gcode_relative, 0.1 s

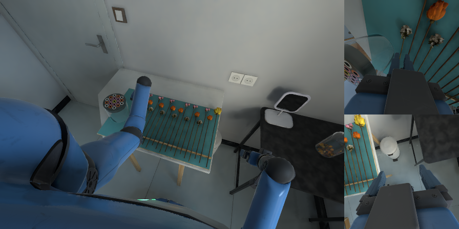R 460 -220 179, 53 0 -85, 0 -100 0, 94. L 572 458 81, -11 33 -94, 6 -94 -34, 15. Base. Head 22 54. Camera 99 27 833, 54 22 -81, 37 -93 0

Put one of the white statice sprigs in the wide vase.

T2 G91 G1 X-0.7 Y2.2 Z-6.8 A0.2 B0.1 C0.1 S15.4
